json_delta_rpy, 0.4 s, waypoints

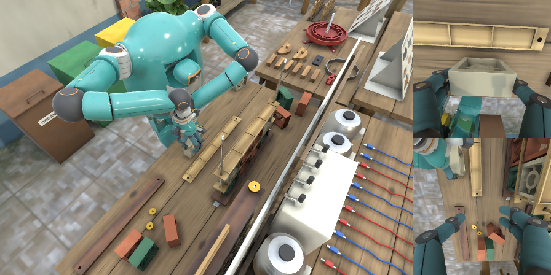R 380 -199 295, 3 0 -100, 97 25 3, 61, tips 0 -39 145, 12 38 147, -12 38 147. L 256 -88 99, 0 0 -100, 21 -98 0, 94, tips 0 56 146, 12 -56 147, -12 -55 147. Base. Camera 839 -498 1049, -46 40 -80, 68 73 -3

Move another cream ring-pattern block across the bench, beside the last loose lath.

{"right": {"position": {"x": 0.2, "y": 0.5, "z": 0.4}, "grip": 0.49, "thumb": {"thumb_x": 0.0, "thumb_y": -0.2, "thumb_z": 0.0}, "index": {"index_x": 0.0, "index_y": 0.3, "index_z": 0.0}, "middle": {"middle_x": 0.0, "middle_y": 0.8, "middle_z": 0.0}}, "left": {"position": {"x": 0.0, "y": 0.0, "z": -9.5}, "rotation": {"roll": 0.2, "pitch": -0.2, "yaw": 0.1}, "grip": 0.63, "thumb": {"thumb_x": 0.0, "thumb_y": -25.3, "thumb_z": -1.1}, "index": {"index_x": 0.0, "index_y": 19.4, "index_z": 0.0}, "middle": {"middle_x": 0.0, "middle_y": 19.4, "middle_z": -0.1}}, "base": {"forward": -0.2, "left": -0.4, "turn_left": 0.0}}
